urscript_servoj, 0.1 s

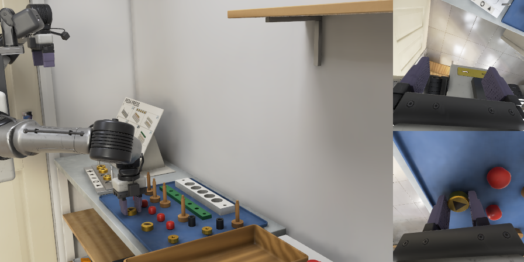R joints 102 67 -124 128 79 -69 -20, 382 -318 23, 0 0 -100, 99 -15 0, 35. L joints 132 38 -78 112 138 -109 86, 309 140 468, 0 0 -100, 0 -100 0, 94. Torso joints 291. Base. Camera -292 -1592 596, 58 78 -22, 80 -60 -3
servoj([1.7814, 1.1677, -2.1652, 2.2293, 1.3865, -1.2055, -0.3451]) # right
rq_move(159) # right
servoj([2.3069, 0.6587, -1.3577, 1.9535, 2.4037, -1.8960, 1.5067]) # left
rq_move(0) # left
set_torso([0.291])
set_base([0.000, 0.000, 0.0000])

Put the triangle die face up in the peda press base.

servoj([1.7840, 1.1675, -2.1633, 2.2302, 1.3899, -1.2083, -0.3451]) # right
rq_move(255) # right
